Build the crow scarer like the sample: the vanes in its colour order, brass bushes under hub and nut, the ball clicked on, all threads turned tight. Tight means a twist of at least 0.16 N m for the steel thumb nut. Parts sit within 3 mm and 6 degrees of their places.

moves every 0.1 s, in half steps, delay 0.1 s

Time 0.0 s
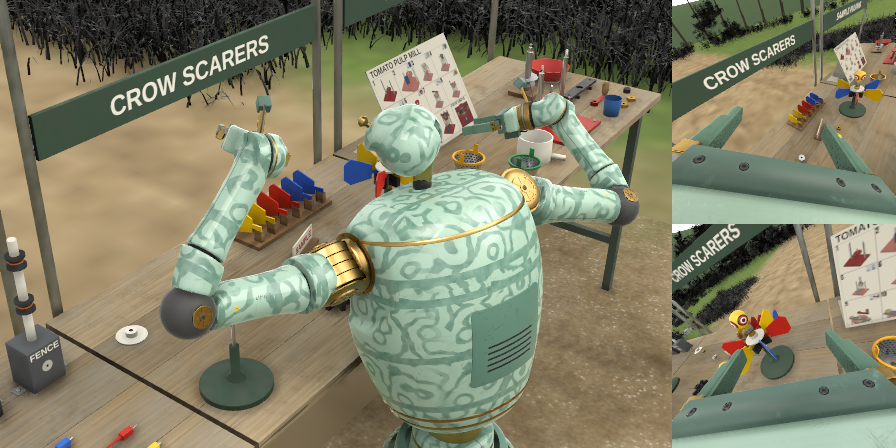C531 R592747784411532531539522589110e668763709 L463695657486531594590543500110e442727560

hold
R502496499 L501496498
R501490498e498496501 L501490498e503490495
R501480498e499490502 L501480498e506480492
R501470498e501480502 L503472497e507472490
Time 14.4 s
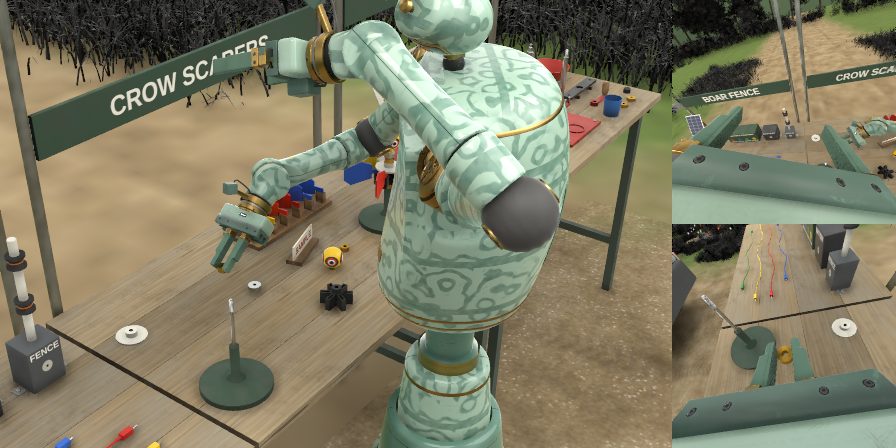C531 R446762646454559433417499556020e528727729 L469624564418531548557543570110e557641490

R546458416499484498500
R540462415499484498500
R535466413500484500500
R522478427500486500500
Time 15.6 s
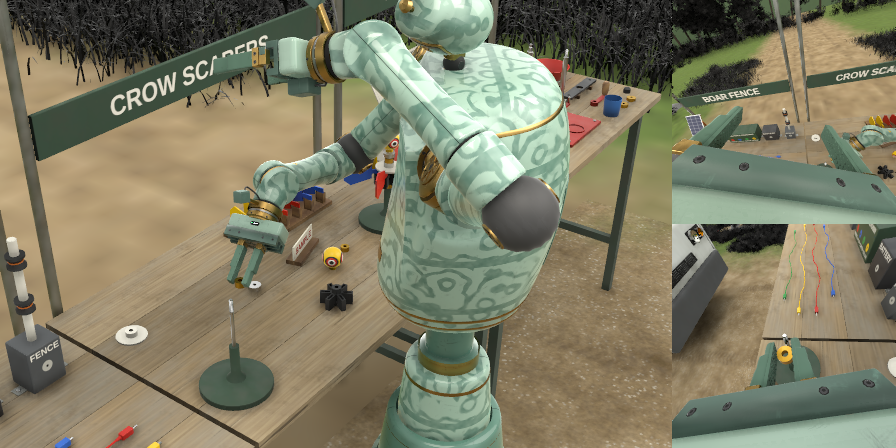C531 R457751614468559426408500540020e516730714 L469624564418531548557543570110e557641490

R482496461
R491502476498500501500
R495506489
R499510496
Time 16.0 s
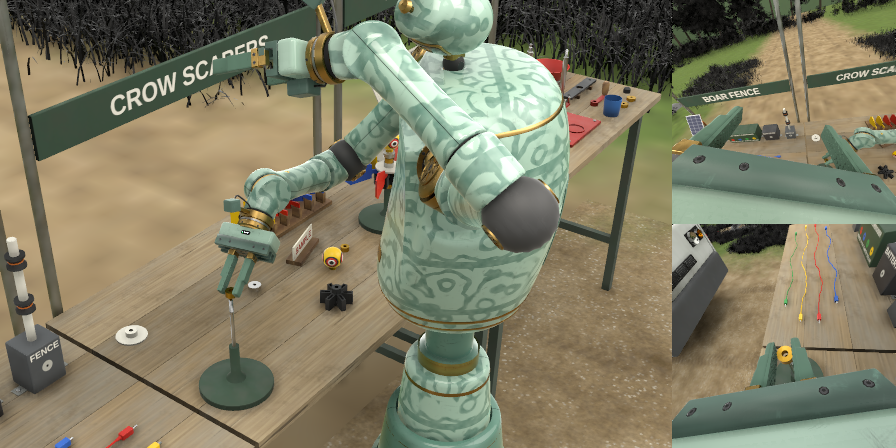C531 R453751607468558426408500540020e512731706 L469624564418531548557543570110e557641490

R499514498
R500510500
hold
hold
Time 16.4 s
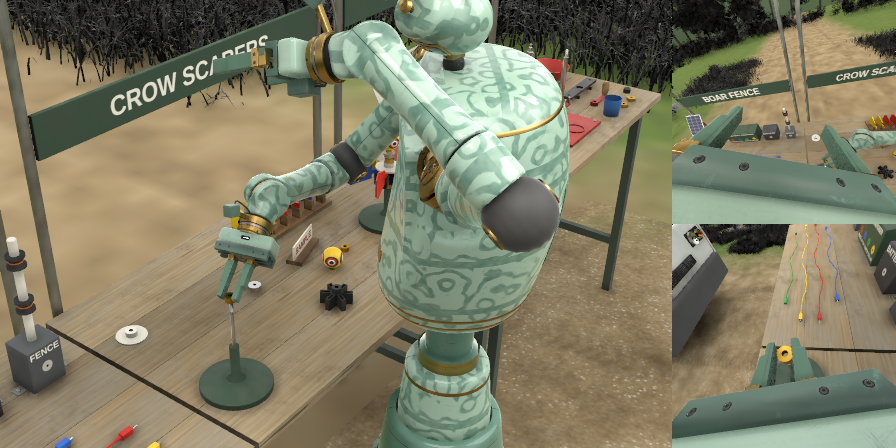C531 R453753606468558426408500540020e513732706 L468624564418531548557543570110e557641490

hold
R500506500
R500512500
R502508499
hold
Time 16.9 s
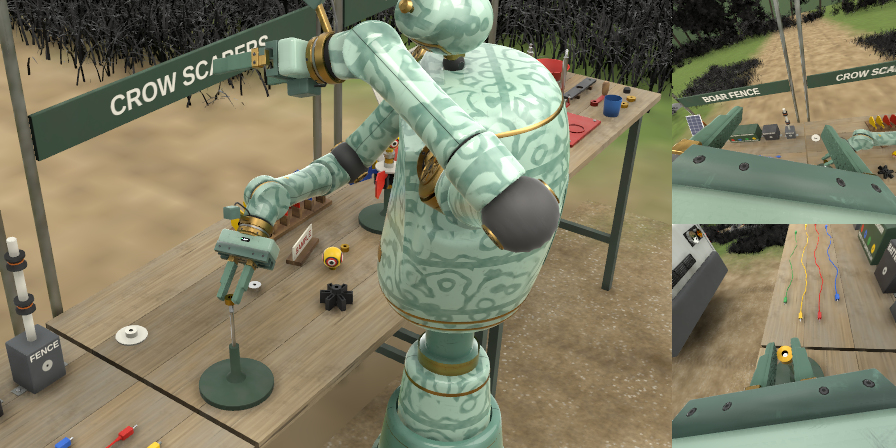C531 R453755606468558426408500540020e513732705 L468624564418531548557543570110e557641490

hold
hold
R500526500
R500554500
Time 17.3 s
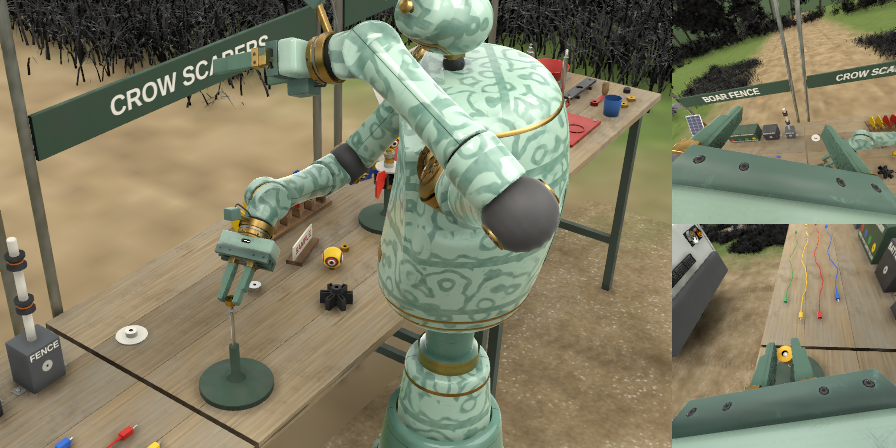C531 R453756606467558426408500540020e513732705 L469624564418531548557543570110e557641490

R500568500
R500572500e522520483
R500572500
R500564500
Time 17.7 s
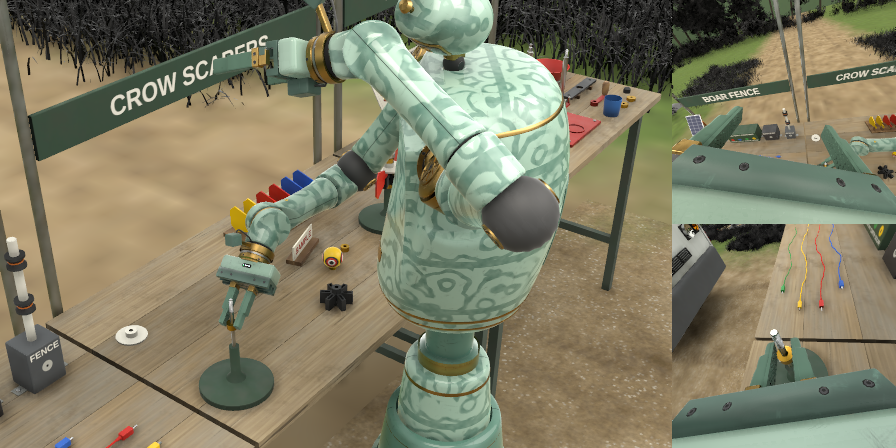C531 R453771606468558425408500540020e517736703 L469624564418531548557543570110e557641490

R500548500
R500528500
R500512500
hold
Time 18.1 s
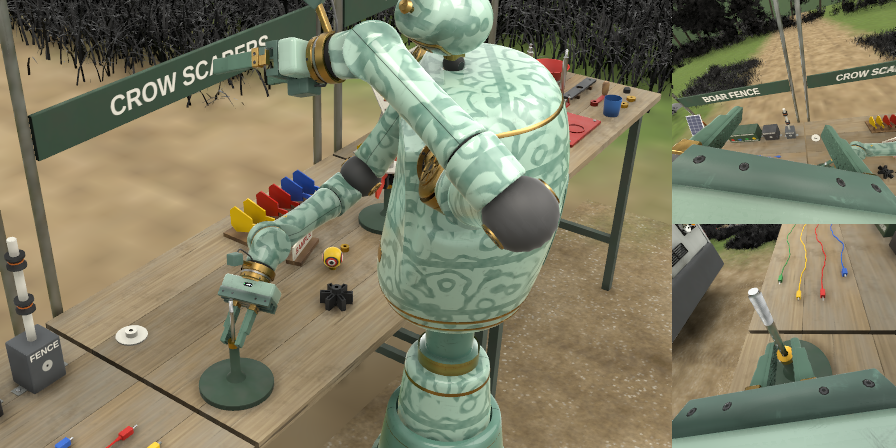C531 R453780606468558425408500540020e519737700 L469624564418531548557543570110e557641490

hold
R501502502502500499524
hold
hold
hold
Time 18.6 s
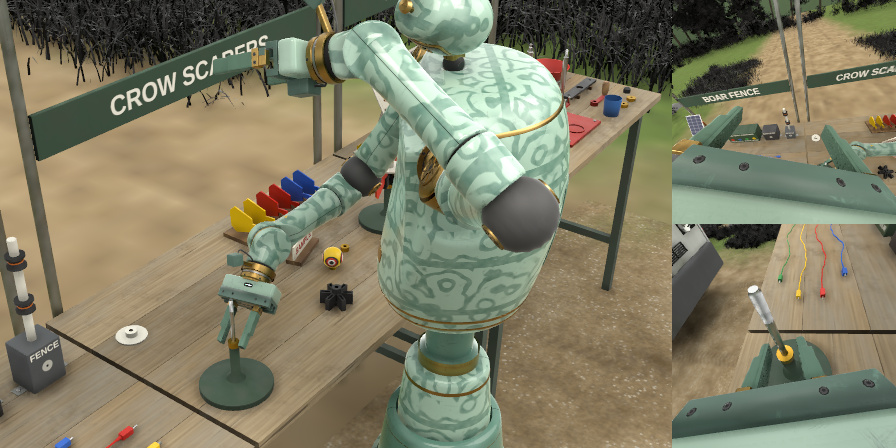C531 R453781606468558426408500540044e519737700 L468624564418531548557543570110e557641490

R505490509
R512476528
R522466546496502501500
R530462558490504503500
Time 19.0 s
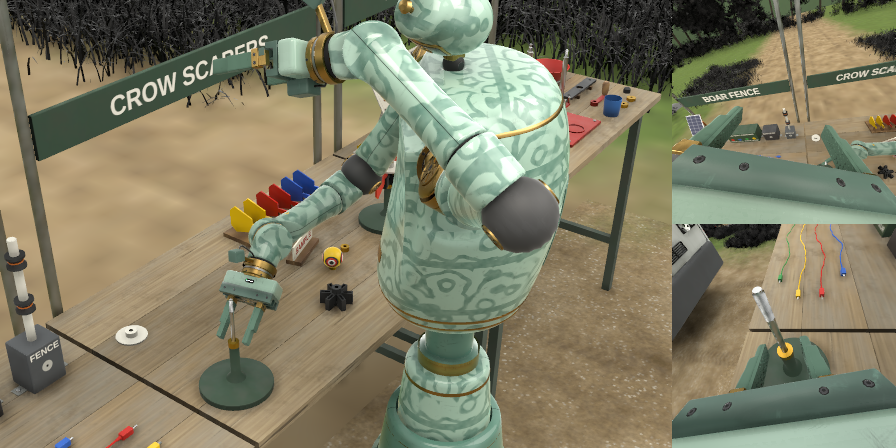C531 R454778609467559426408500540044e520737703 L468624564418531548557543570110e557641490

R539466563483506507500
R549478569476510511500
R555488575473514514500
R560494576473516514500
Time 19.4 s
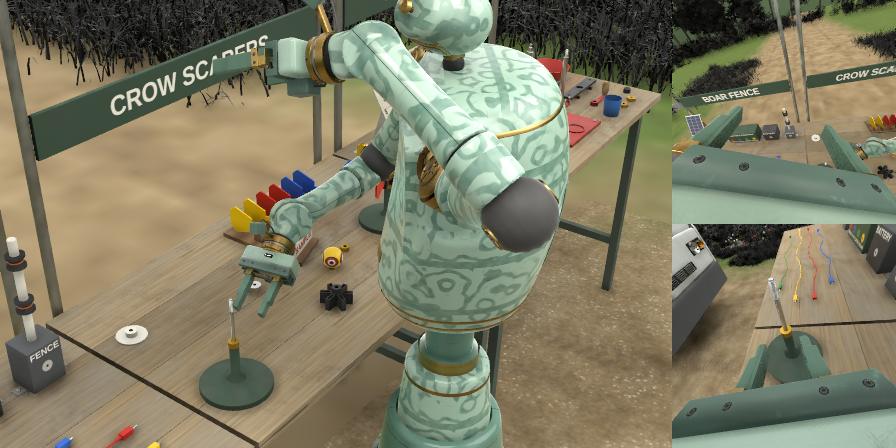C531 R463771623461548422411500545044e534737718 L468624564418531548557543570110e557642490

R559500572479516513500
R552504562486514510500e504436584
R547506559490512507500e463420582
R552512570492514502500e488432566
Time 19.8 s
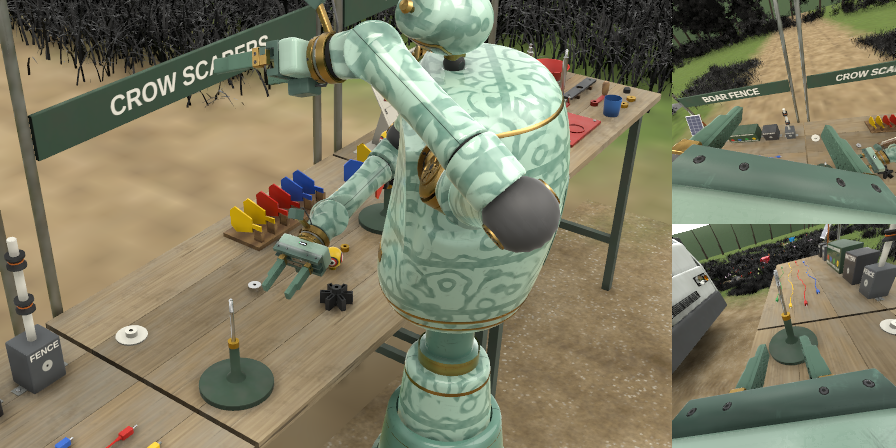C531 R475771638448531420416499554044e545728735 L469624564418531548557543570110e557641490

R560514578496516501500e529450548
R566516576503514497500e549456538
R569520578508514493500e552456535
R565526579514516490500e547456532
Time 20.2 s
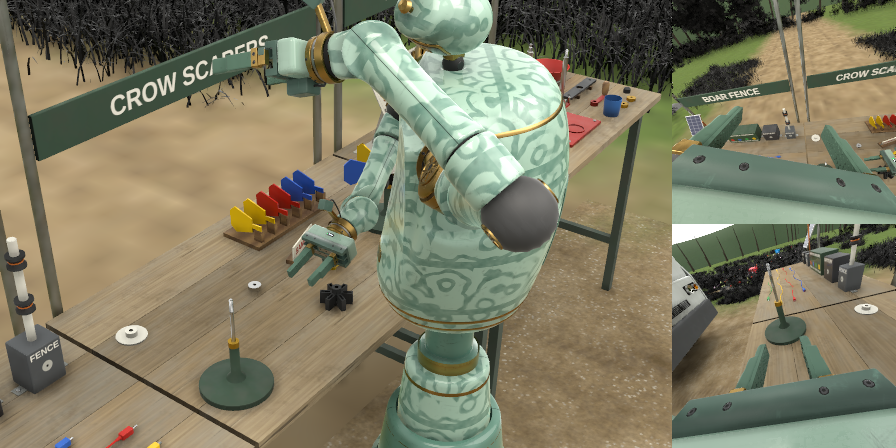C531 R488774655440530426423500563044e549715747 L469624564418531548557543570110e557641490

R562530578516516485500
R561538574519516480500
R556544569521514479500
R542542552517512480500
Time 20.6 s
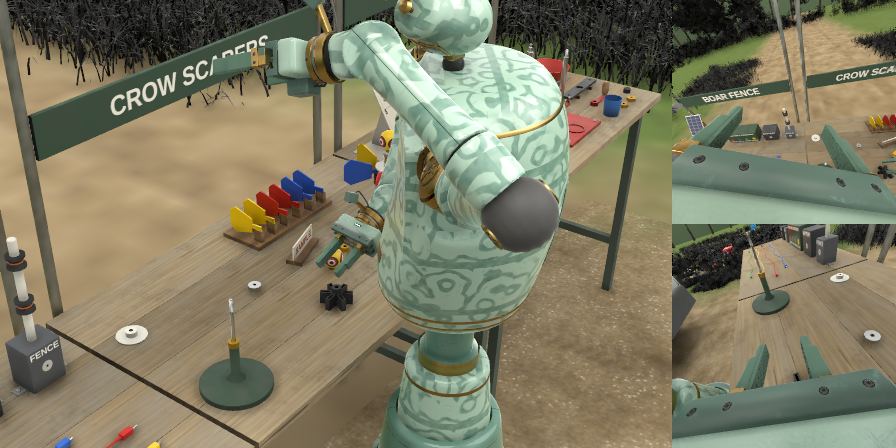C531 R502781672436545438431500572044e558705753 L468624564418531548557543570110e557642490

R527540534514508483500
R511526516508504491500
hold
hold
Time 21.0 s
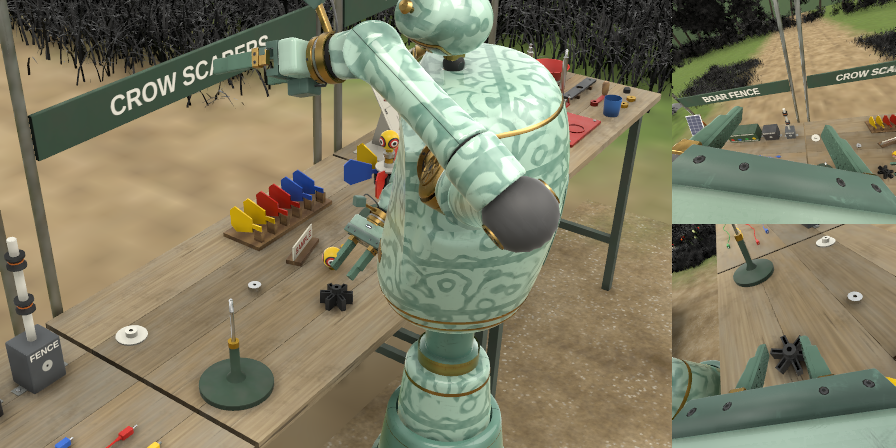C531 R508789680438558448436500576044e560703754 L469624564418531548557543570110e557641490

hold
hold
R493516496
R485532492
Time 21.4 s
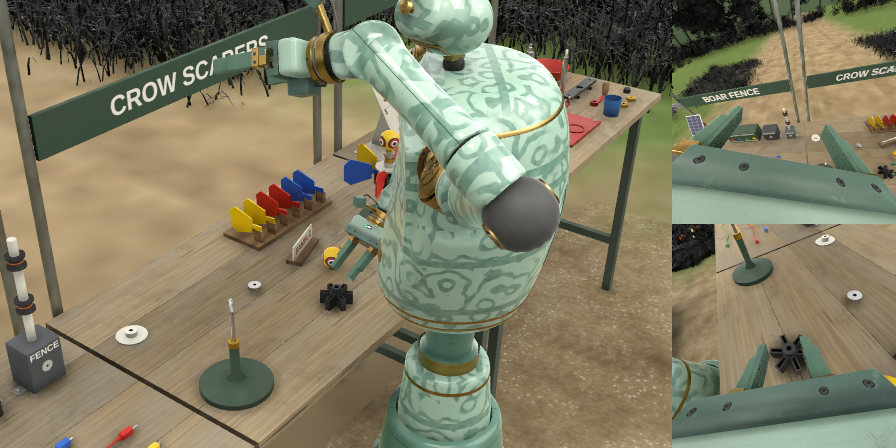C531 R508789680438558448436500577044e560703754 L469624564418531548557543570110e557641490

R483536491
R483532492502500499489
R490522495
R495512497
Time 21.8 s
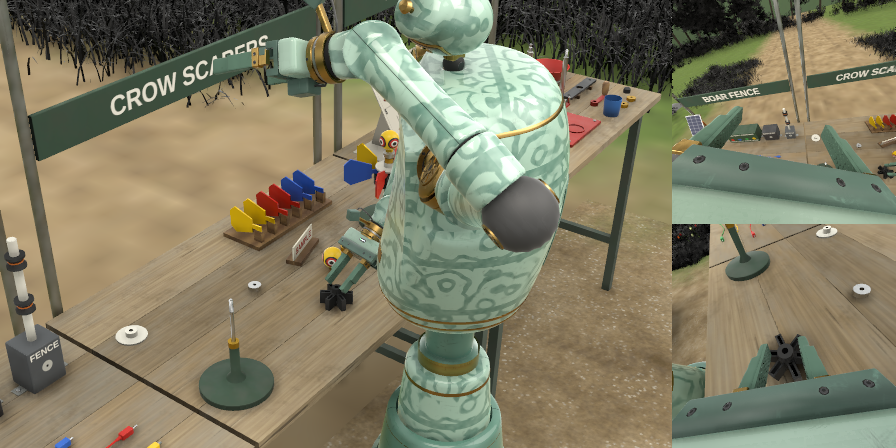C531 R505797678438559448436500577033e560710751 L469624564418531548557543570110e557641490

hold
R500500500
R500500500500500500467
hold
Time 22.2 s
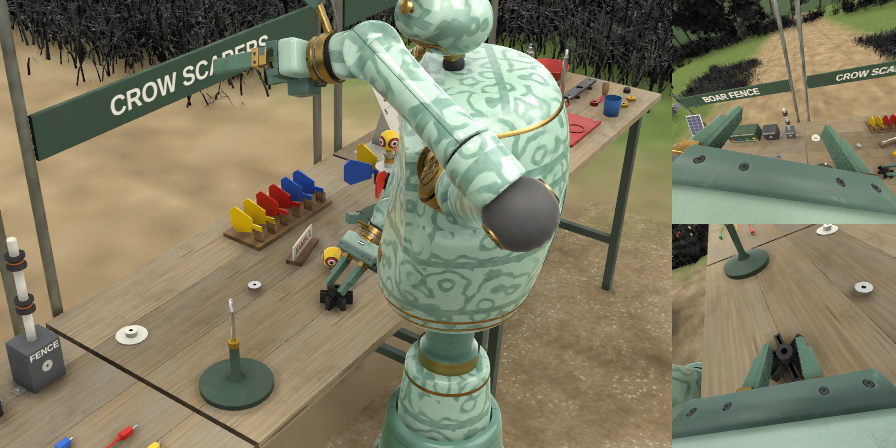C531 R504798678438559448436500577020e559711750 L469624564418531548557543570110e557641490

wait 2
R500496500
R499476498
R499452496500498500500
R490432486500492500500
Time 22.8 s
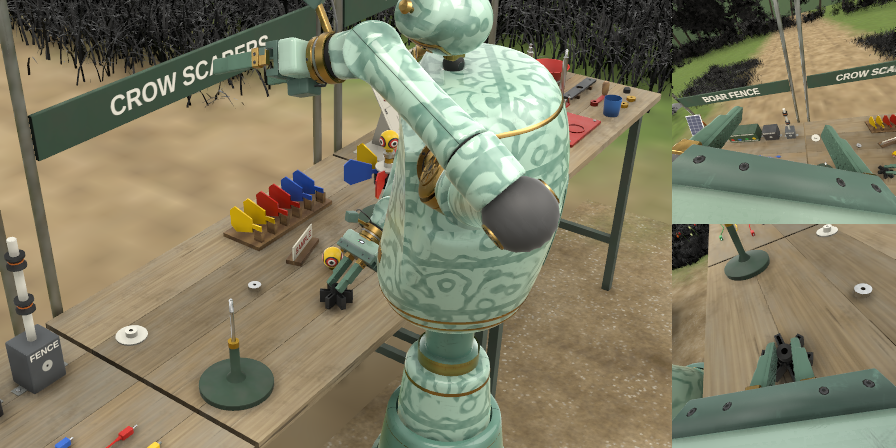C531 R504796678438559448436500577020e559710751 L469624564418531548557543570110e557642490

R475420472498488501500
R460418457498486501500
R454422449500484500500
R450428444500484500500
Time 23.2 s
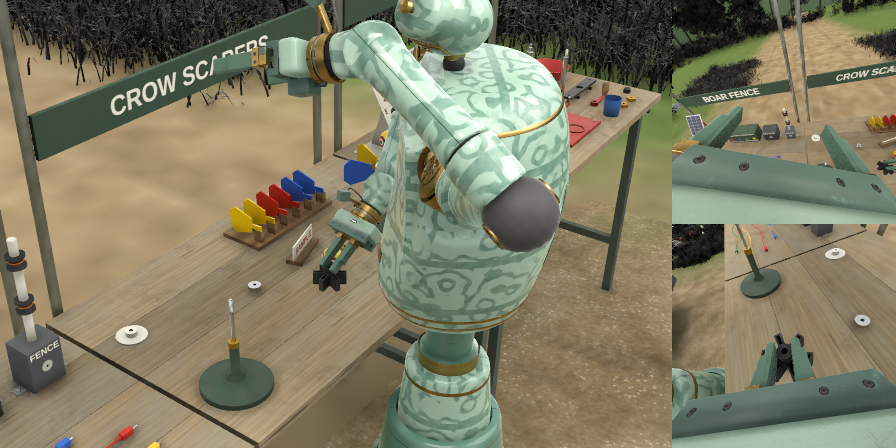C531 R498777671443559443429500570020e551701755 L469624564418531548557543570110e557641490

R448432442500484500500
R447436439500484500500
R446438437500482500500
R444440435500482500500
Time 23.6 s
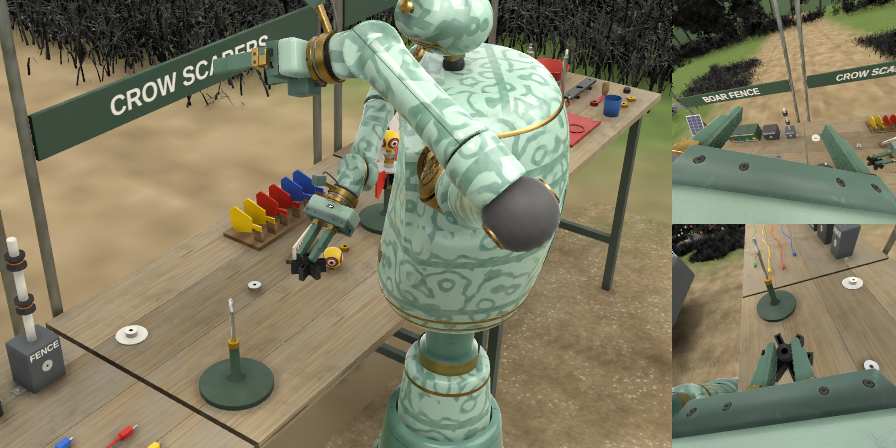C531 R488764659449559437422500562020e539699754 L469624564418531548557543570110e557641490

R441442434500484500500
R440446430500484500500
R442450430500484500500e401466454
R443454427498486501500e403460447
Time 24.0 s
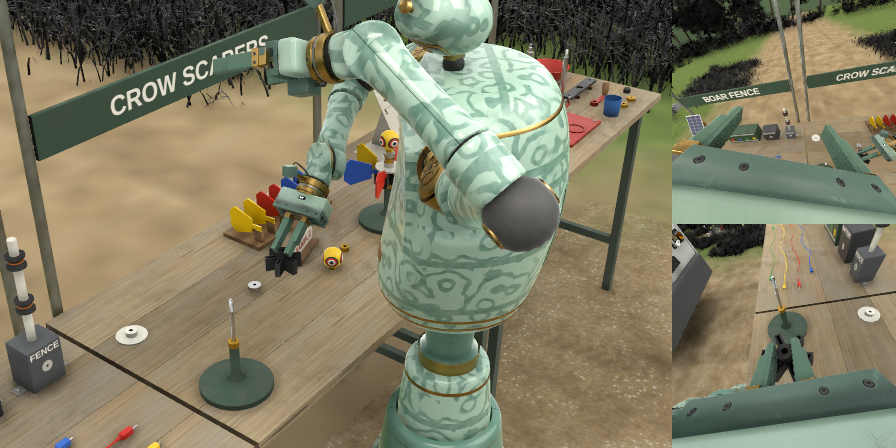C531 R473751642459559430413500550020e513694745 L468624564418531548557543570110e557641490

R445462426498486501500e412460440
R457474438500488500500e432470447
R471484452500490500500
R486494475
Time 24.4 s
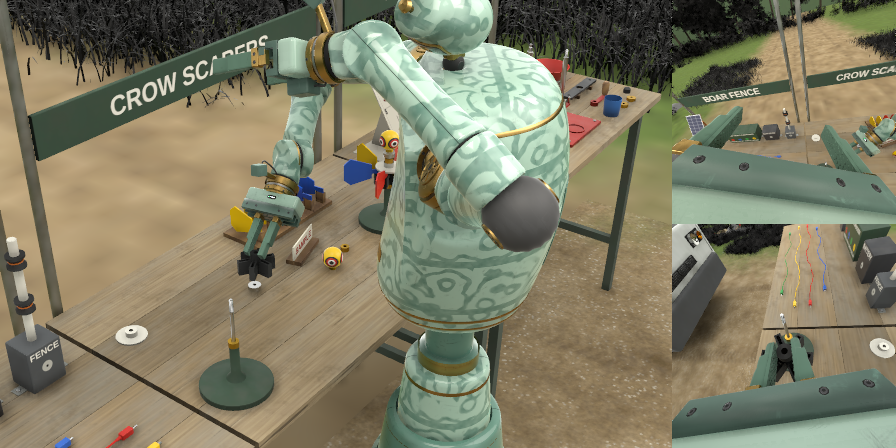C531 R463744628467559426409500541020e497686733 L468624564418531548557543570110e557641490

hold
R502498501
hold
R499500496
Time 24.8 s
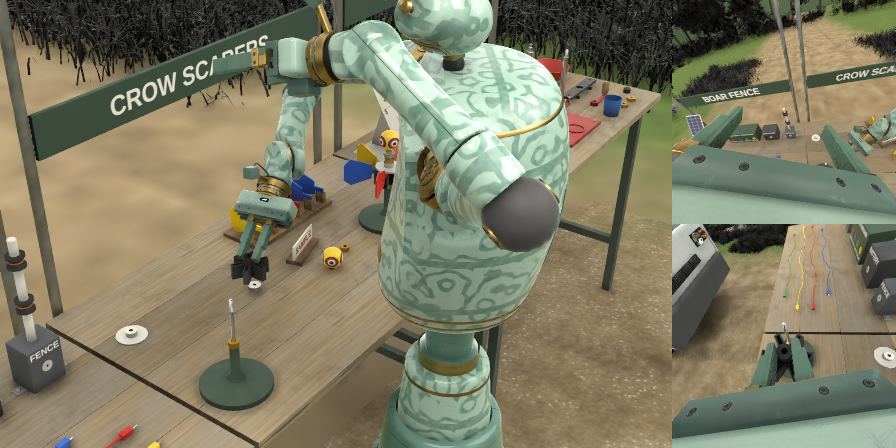C531 R461743626468558426408500540020e496686733 L469624564418531548557543570110e557641490

R492500479
R484498461
R475498443
R470496432
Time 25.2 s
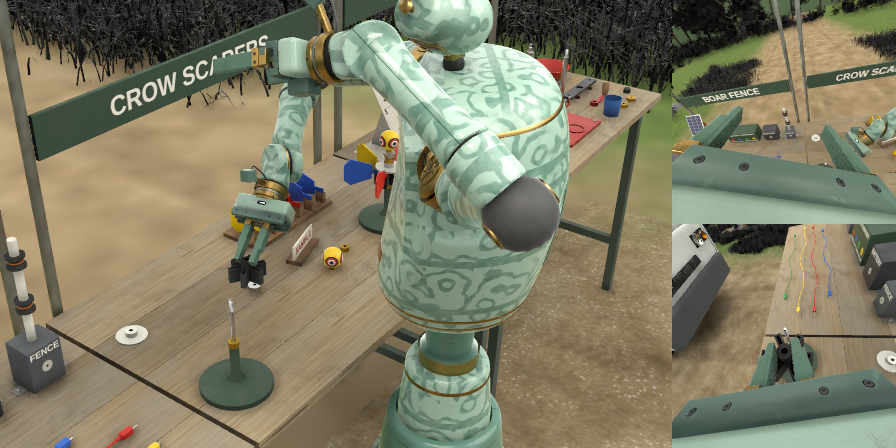C531 R460743621468558425408500540020e494687728 L469624564418531548557543570110e557641490

R474496439
R481498458
R489500476500500500500
R495504489
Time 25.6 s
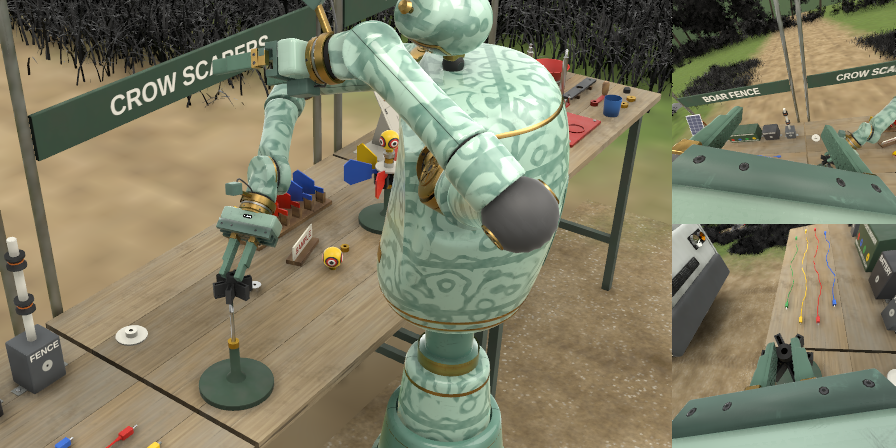C531 R454743608468559426408500540020e486687716 L468624564418531548557543570110e557641490

R499512496
R500516500
hold
hold
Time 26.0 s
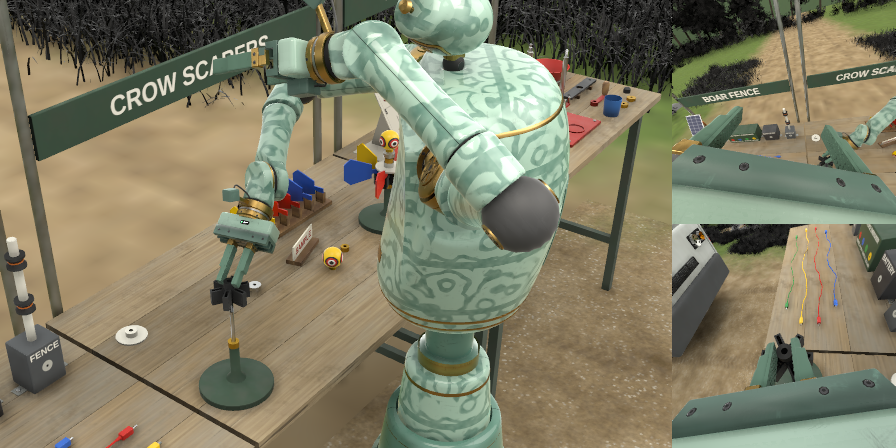C531 R453746607468559426408500540020e486689714 L468624564418531548557543570110e557641490

hold
R500500500
hold
R502506499
R502512499
hold
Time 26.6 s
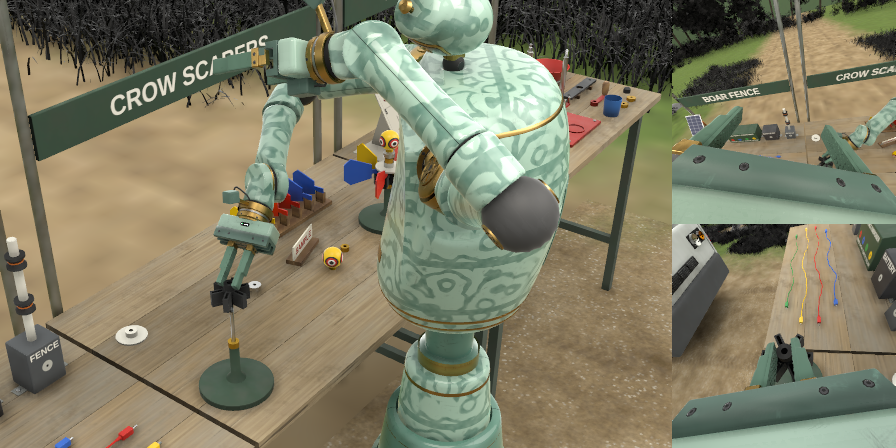C531 R453747607468559426408500540020e486690714 L468624564418531548557543570110e557641490

hold
R500500500
hold
R500504500
R500522500
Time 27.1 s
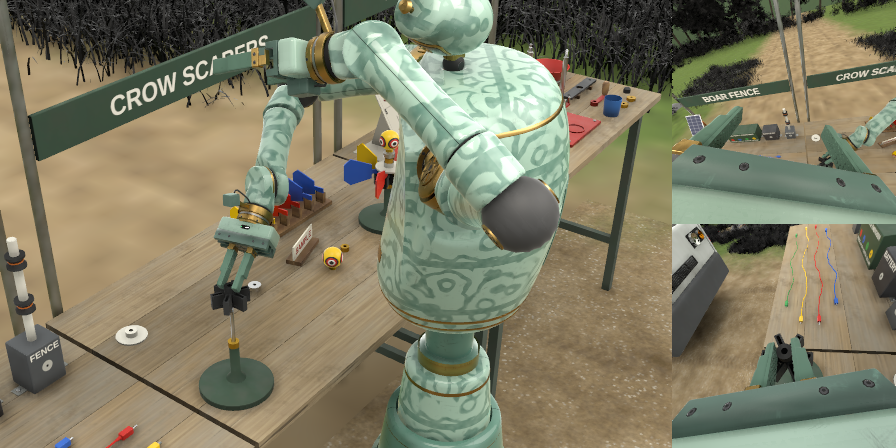C531 R453748607468559426408500540020e486690714 L468624564418531548557543570110e557641490

R500544500
R502558499
R500566500
R500564500e518550489
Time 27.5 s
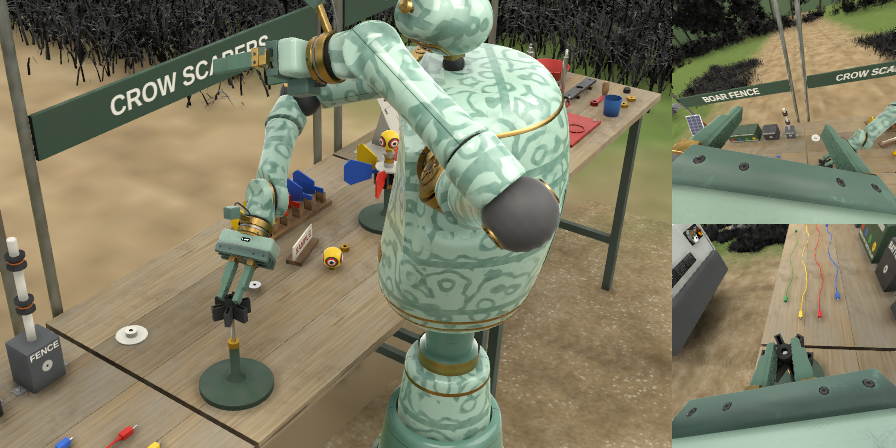C531 R453756607468559426408500539020e488696713 L469624564418531548557543570110e557641490

R500556500
R500540500
R500524500
R500510500
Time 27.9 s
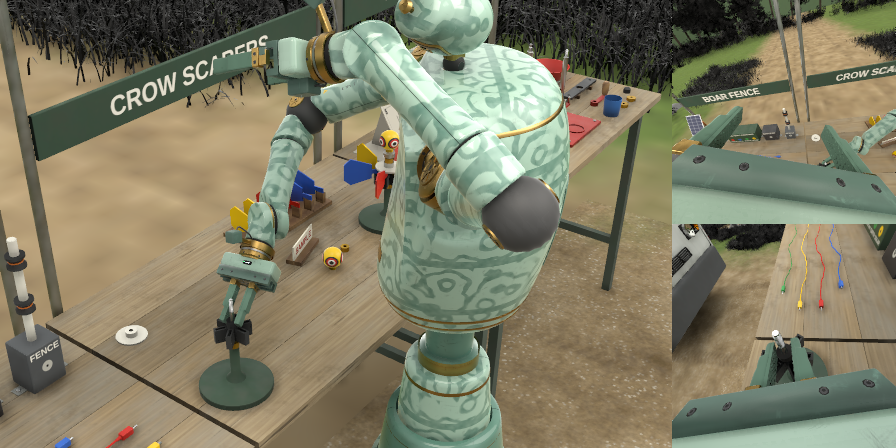C531 R453769607468559426408500539020e491705710 L469624564418531548557543570110e557641490

hold
hold
R500502500502500499524
hold
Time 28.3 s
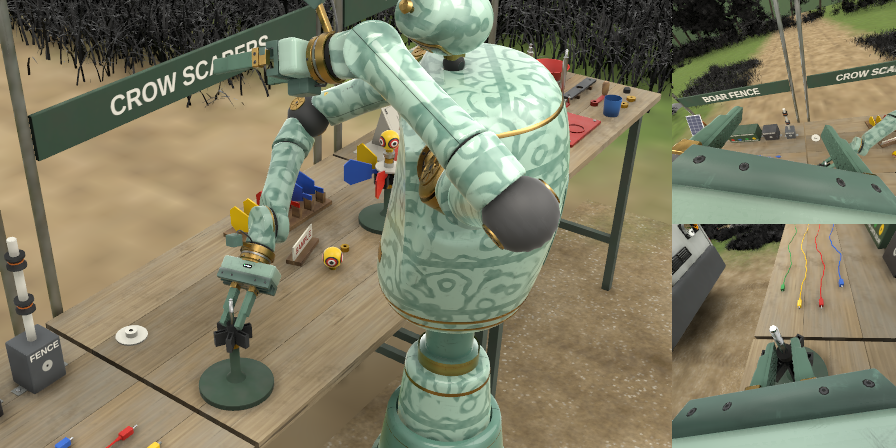C531 R453770607468558425408500540023e491706710 L469624564418531548557543570110e557641490

hold
hold
R503496503
R510482520
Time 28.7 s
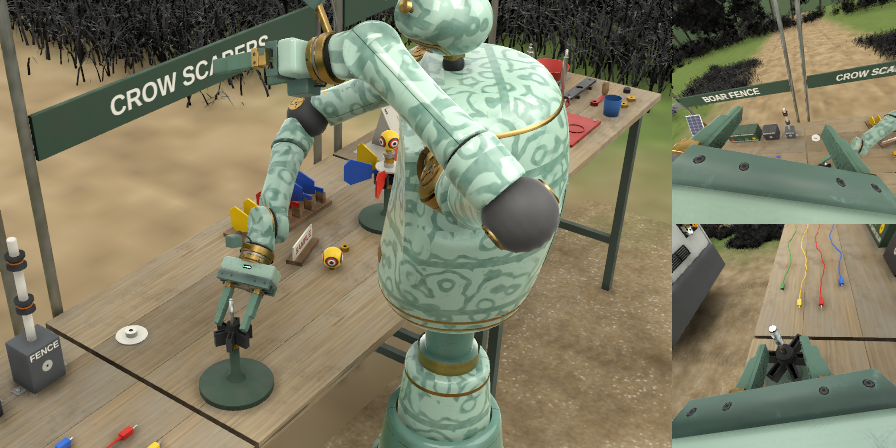C531 R453770607468559426408500539044e491706710 L469624564418531548557543570110e557641490

R515466537
R519446542
R517430537
R509430516
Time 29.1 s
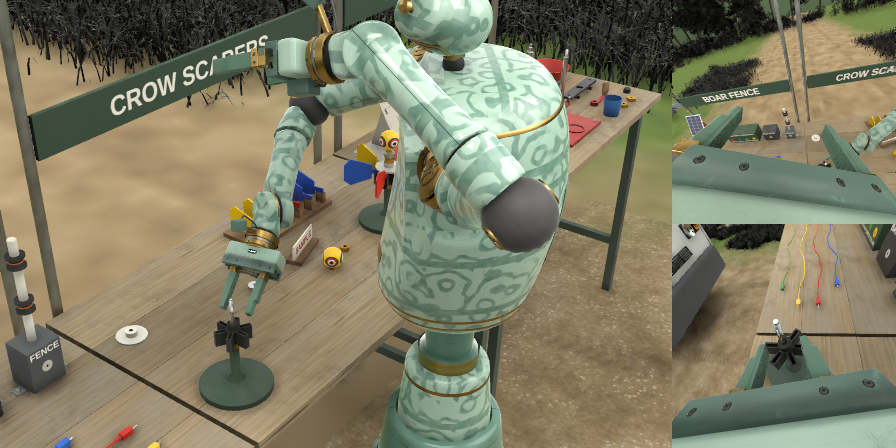C531 R456763613468559426408500540044e492701718 L468624564418531548557543570110e557642490

R502442499
R498466494
hold
hold
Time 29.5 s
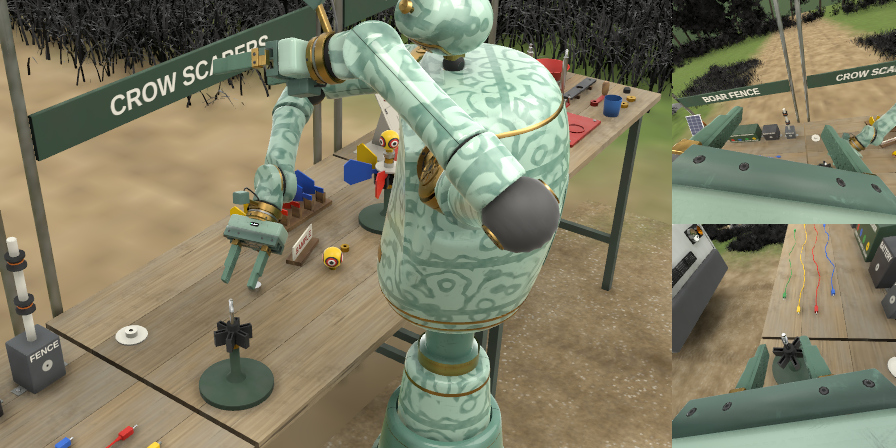C531 R457751615468559426408500540044e491692722 L468624564418531548557543570110e557641490

hold
hold
R498500501499502498500
R495500504496508495500
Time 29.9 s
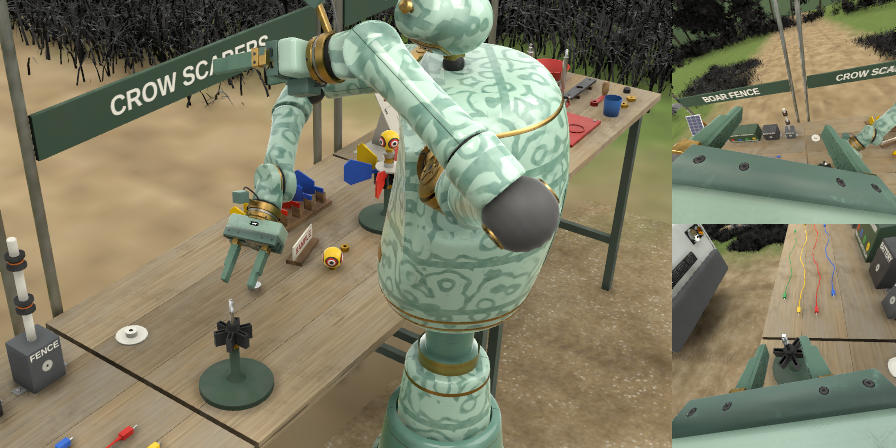C531 R457751615468559426408500540044e490692722 L469624564418531548557543570110e557641490

R488498510495514491500
R481498514494520485500
R474500518492528479500
R467500524490536474500
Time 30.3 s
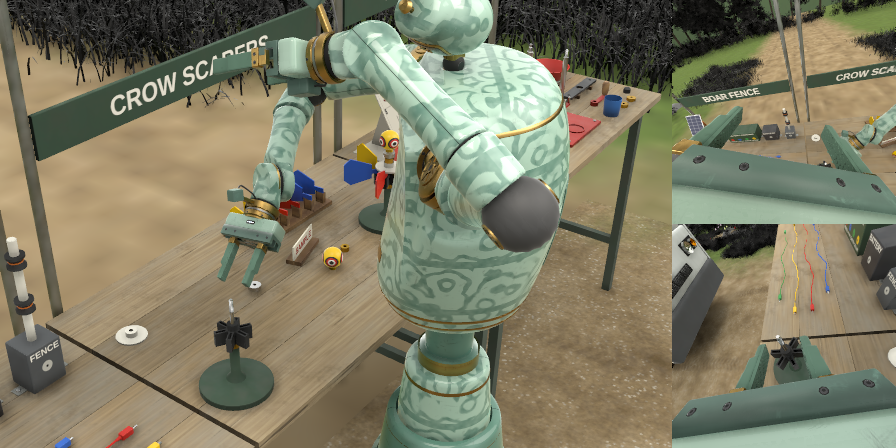C531 R454751617465559427413508548044e492694723 L469624564418531548557543570110e557641490

R463500532487542470500
R462502540484548467500
R456504548482554461500
R452506558479562458500e517512514
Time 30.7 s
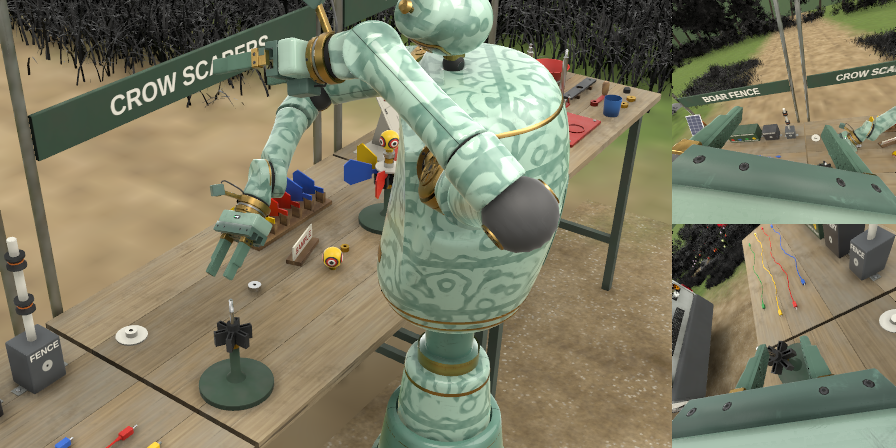C531 R446751624457561434437531571044e495698725 L468624564418531548557543570110e557641490

R454508563475568457500
R455510574472572454500
R458514585469578453500
R461516595468584453500
